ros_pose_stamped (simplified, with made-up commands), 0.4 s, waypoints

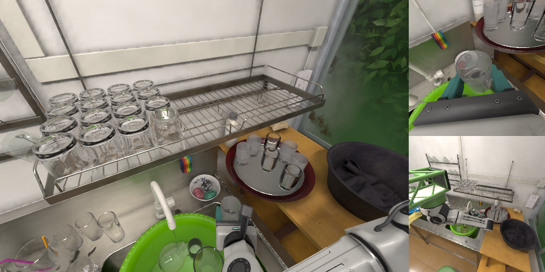R 775 25 500, 84 -23 -49, -26 -96 0, 60. Base. Head -15 38. Camera 525 172 1015, 76 -21 -62, -26 -97 0
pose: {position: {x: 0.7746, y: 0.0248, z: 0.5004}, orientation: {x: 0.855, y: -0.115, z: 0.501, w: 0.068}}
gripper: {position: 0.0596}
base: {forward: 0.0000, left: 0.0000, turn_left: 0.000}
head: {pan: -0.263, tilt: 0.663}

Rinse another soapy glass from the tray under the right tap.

pose: {position: {x: 0.7542, y: 0.1029, z: 0.4404}, orientation: {x: 0.859, y: -0.064, z: 0.506, w: 0.040}}
gripper: {position: 0.0499}
base: {forward: 0.0003, left: 0.0002, turn_left: -0.001}
